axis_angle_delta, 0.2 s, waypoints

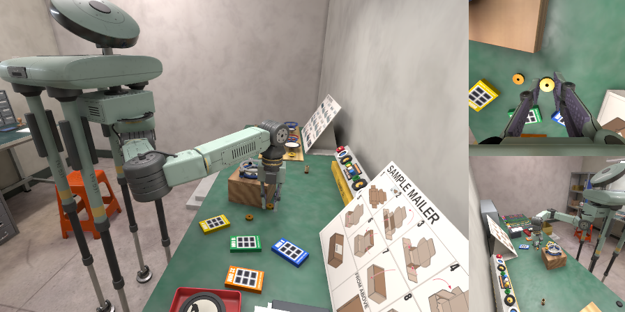R 704 98 68, 0 0 -100, 94 33 0, 24. Base. Camera 947 -542 533, -47 79 -40, 87 50 -2

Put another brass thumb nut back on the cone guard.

position: -1.3 1.3 4.8; rotation: 0.00 0.00 1.00 25.0; gripper: 1.9
